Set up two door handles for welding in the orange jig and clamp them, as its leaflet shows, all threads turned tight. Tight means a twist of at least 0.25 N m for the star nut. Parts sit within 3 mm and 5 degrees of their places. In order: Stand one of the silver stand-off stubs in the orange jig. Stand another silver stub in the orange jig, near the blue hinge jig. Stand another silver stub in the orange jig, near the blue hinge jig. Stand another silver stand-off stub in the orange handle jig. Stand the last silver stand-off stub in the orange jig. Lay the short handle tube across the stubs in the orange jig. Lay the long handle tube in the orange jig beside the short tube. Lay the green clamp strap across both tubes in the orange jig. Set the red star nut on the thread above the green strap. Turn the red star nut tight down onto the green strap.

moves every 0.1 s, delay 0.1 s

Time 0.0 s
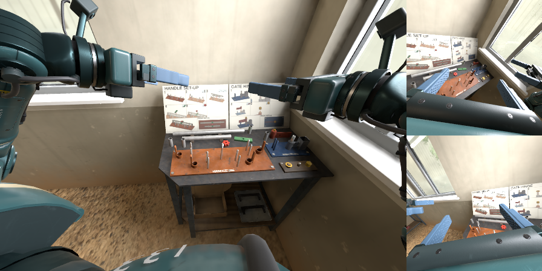C539 R537527329451518585587508548110e605577263 L481526333569537563572479433110e386554298 E517539

hold
R500503500 L500503500
R500510500e500510499 L500510500e500509499
R500518500e500518499 L500518500e500518499
R500522501e500522499 L500522500e499521499
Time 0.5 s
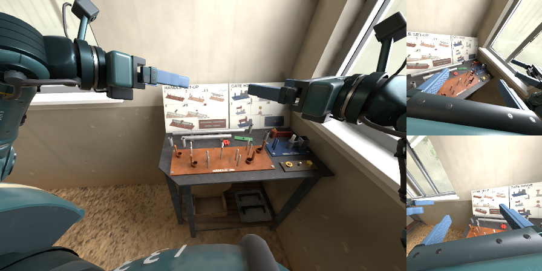C539 R537528329451518585587508548110e605577263 L481527334569537563572479433110e386554298 E517539

R500521500e500520500 L500521500e499520499
R500515500e500516503 L500515500e502518503
R500507500e500508503 L500507500e502510504
R500501500
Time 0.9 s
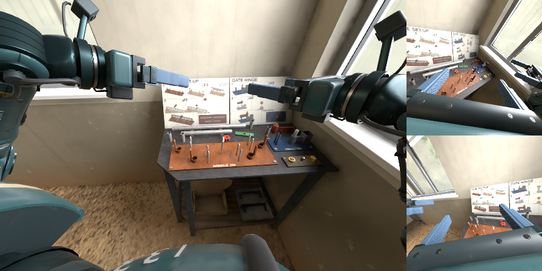C539 R537527329451518585587508548110e605577263 L481526333569537563572479433110e387554298 E517539

hold
hold
hold
R510506500498503499460 L503505502499501501460
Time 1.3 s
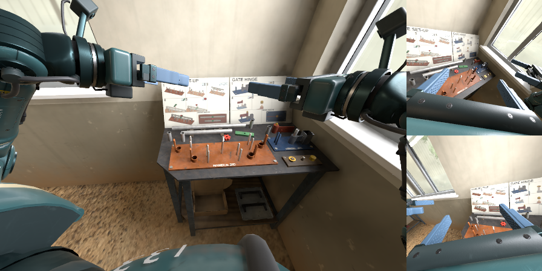C539 R537527329451518585587508548110e605577264 L481526333569537563572479433110e386554298 E517539

R521513500496507498460 L507511503499503503460
R533519500495511497460 L511517505498505505460
R541524500493514496460 L514521507498506506460
R545526499492516495466 L517525508498507507464
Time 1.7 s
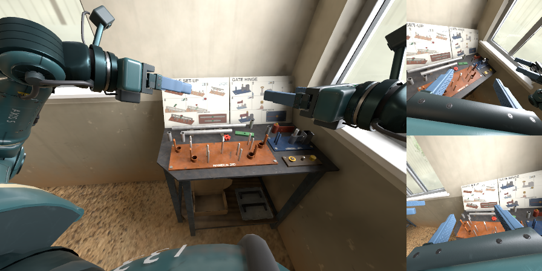C539 R548533328462525589593508537084e609578259 L485532335570542558569481430087e388556300 E517539

R546527499491516496500 L518528509497507507500
R546527499491516497500 L518529510497508508500
R547528499490516497500 L518530510497508508500
R547527498490516498500 L518530509497508508500
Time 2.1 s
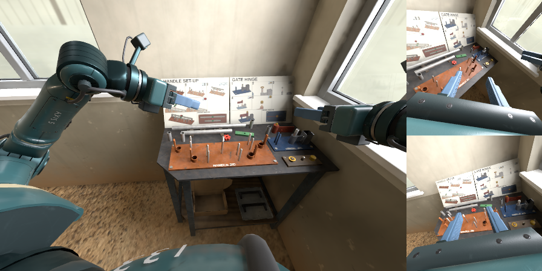C539 R570547328489541591599506509055e617578245 L494546340571554546561487422055e396562306 E517539

R547527497490516499500 L518529509498508508500
R547527497490517499500 L518529509498509508500
R547527497490517499500 L518529509498509509500
R547528497490516500500 L518529510498508509500
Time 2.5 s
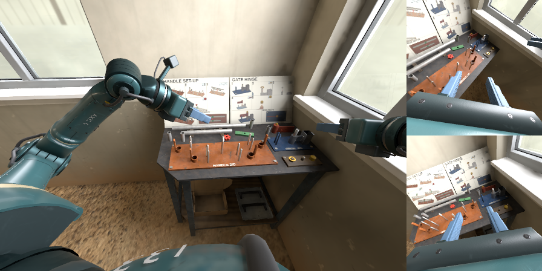C539 R591559326511554583599504484055e621578236 L502559344568564535552491415055e404566310 E517539

R546527496491516501500 L518529510499508508500
R546526496491516502500 L518529510499509508500
R546527496491516502500 L517529509499509508500
R546527496491516503500 L518529510499508508500
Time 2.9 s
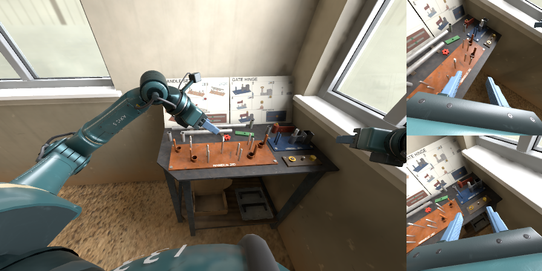C539 R608569325526564572593503464055e622577231 L509570347565572526542495409055e411569314 E517539

R546527495491516503500 L518529510499508508500
R545526495491516504500e499502500 L517528509499509508500
R544527495491516505500 L516527509499509508500
R543526495492516505500 L514525509500507507500
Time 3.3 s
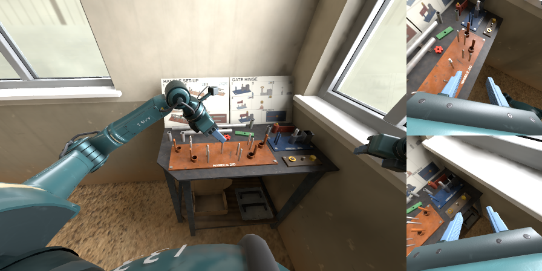C539 R628581322537575554582501442055e623577229 L517583351558580516530498405055e420571317 E517539

R540523496493515505500 L512520507500506506500
R531518496495511504500 L509514505500505505500
R521512497497508503500 L506510504500503503500
R511506498 L503506502
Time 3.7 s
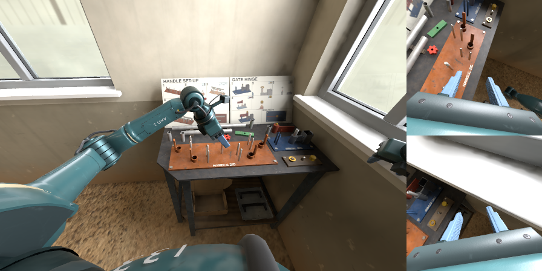C539 R644591321541582539569501428055e622577231 L521591354552585511521500402055e428571320 E517539

hold
L500500500500500500500
hold
R500501500
R494500500
R486500499e501498500
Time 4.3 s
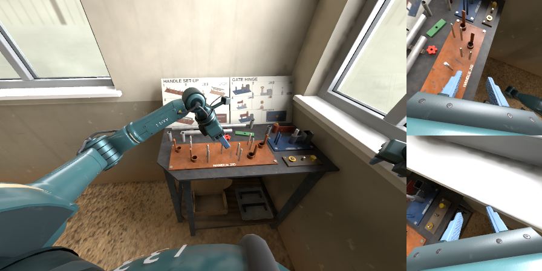C539 R645591320541583538567501426055e623577231 L522592355552585511521500402055e429571320 E517539

R479498498e503495499
R477497498e502496501
R479498499499500500500e501497502
R484499499e501497502
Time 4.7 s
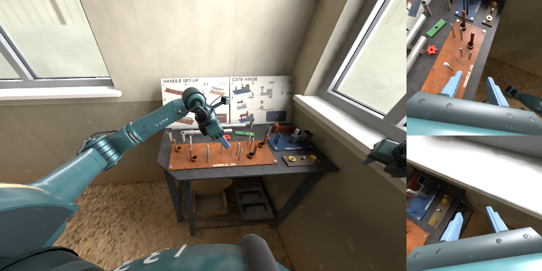C539 R637591320541583538567500426055e623576231 L522592355552585511521500402055e429571320 E517539

R492500499
R497500500
hold
R500500500
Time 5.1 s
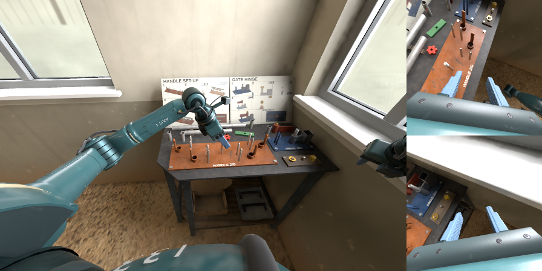C539 R633590320541583537567500426055e623575232 L522592355552585511521500402055e429571320 E517539

B501500501
B508501509
B520503523
R500501503500500500500 B534505539
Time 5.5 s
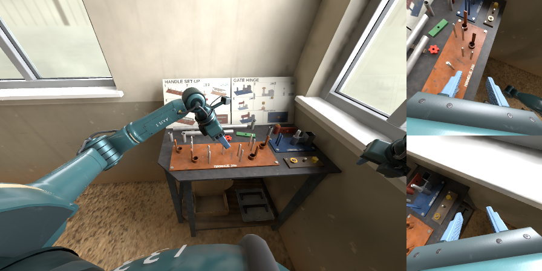C539 R633590320541583538567500426055e623575230 L522591355552585511521500402055e430571320 E517539

B546507552
B555509562
B558510566
R499500500 B557510566
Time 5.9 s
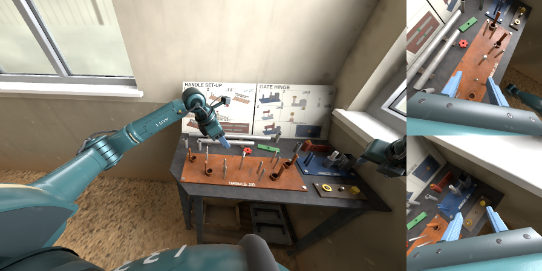C539 R633590320541583538567500426055e623575225 L522592355552585511521500402055e431571318 E517539

L500500499 B553510561
B546508552
B534505539
B521503524
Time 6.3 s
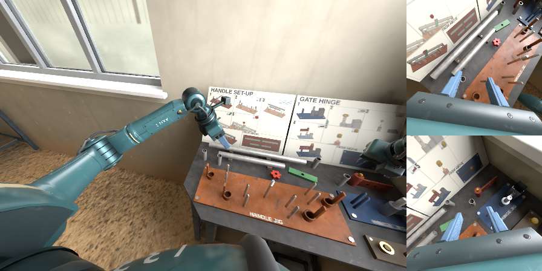C539 R633591319541583537567500426055e623575231 L522592354552585511521500402055e429571319 E517539

B507501509
hold
hold
hold
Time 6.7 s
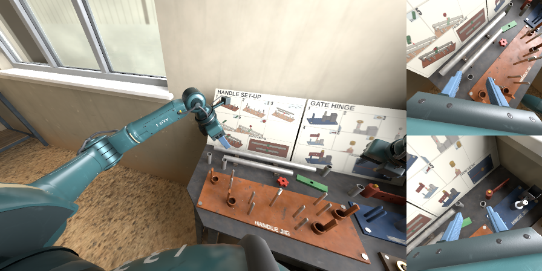C539 R633590320541583537567500426055e623575232 L522592355552585511521500402055e429571320 E517539

hold
hold
hold
E496501
E476504
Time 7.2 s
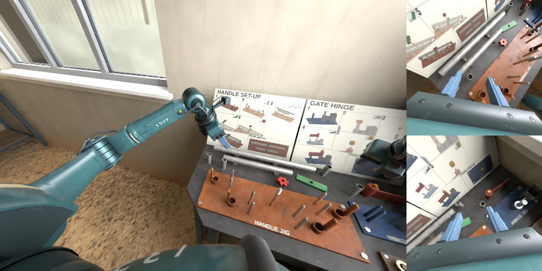C539 R633590320541583538567500426055e623575231 L522592354552585511521500402055e429571320 E517539

E445508
E413513
E392517
E389517
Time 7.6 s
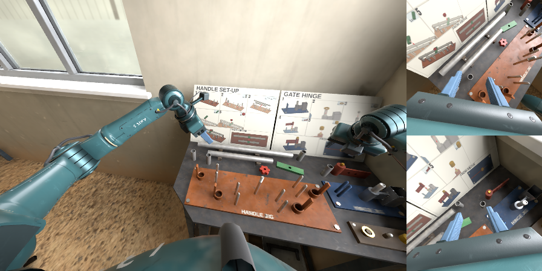C540 R613590343533583545580500440055e621574255 L498591357549585521539500408055e413571305 E507540

E404515
E436510
hold
hold
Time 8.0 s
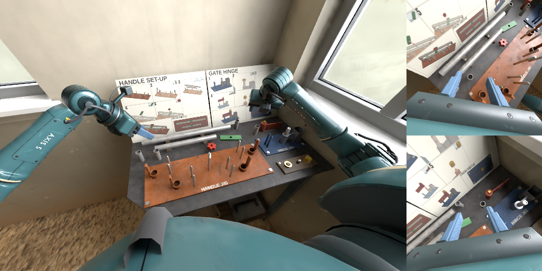C544 R556588381512583554598500478055e599573303 L445590345536585539574500432055e389569263 E482544

hold
hold
hold
hold
R504508503 L500509500
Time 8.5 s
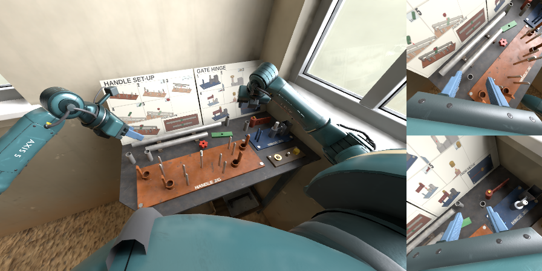C545 R549588383510583555599500483055e596573308 L440590343534585541577500436055e388569259 E480545

R509517506 L499518500
R514527510 L499529501
R517532512 L499534501
R517532512 L499534500
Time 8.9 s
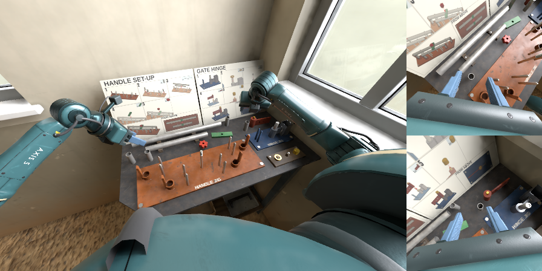C545 R553597386510583555599500483055e597574305 L440599343534585540577500436055e388572257 E480545

R515528511 L499529500
R510520507 L500520500
R506512504 L500511501
R503505502 L499505500
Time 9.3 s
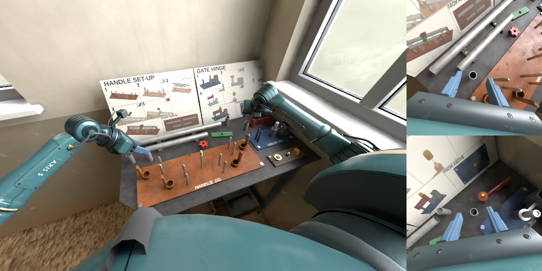C545 R559608390510583555599500483055e599576302 L439610343534585540577500436055e389577254 E480545

R502502501500501500500 L500503500500501500500
hold
hold
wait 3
R500500499
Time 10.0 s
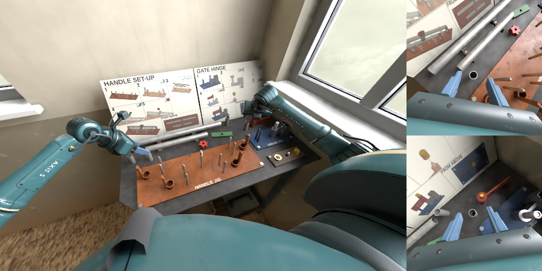C545 R560609391510583555598500482055e599576302 L439611343534585540576500435055e389577254 E480545

hold
hold
hold
R498510504 L503508503
R497520508 L505516506
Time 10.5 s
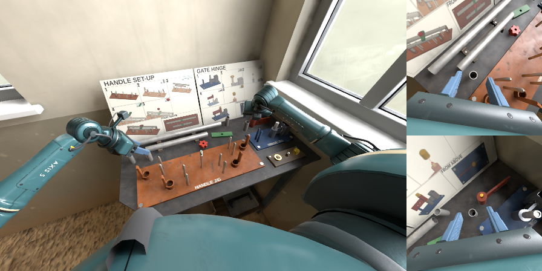C545 R560609390510583555598500482055e600576302 L439611343534585540576500435055e389577254 E480545

R496526508 L505522507
R497526506 L504522505
R498523503 L502519502
R500517501 L500515501
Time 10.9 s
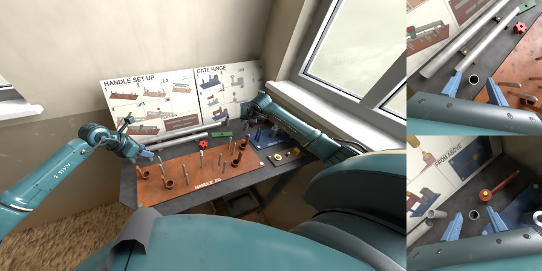C545 R558619393510583555598500482055e596580302 L441619346534585540576500435055e393580255 E480545

R500510500 L500509500
hold
R500500500
R500500500500500500460 L500500500500500500460
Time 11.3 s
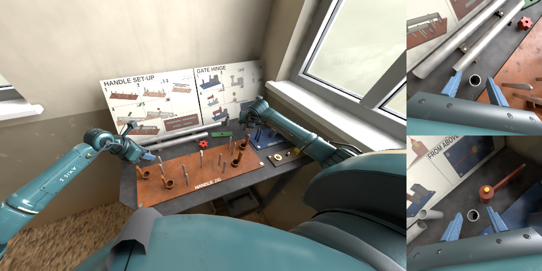C545 R558624394510583555598500482055e595581302 L441623346534585540576500435055e393582255 E480545

R500500500500500500460 L500500500500500500460
R500500500500500500460 L500500500500500500460
R500500500500500500460 L500500500500500500460
R500500500500500500467 L500500500500500500467
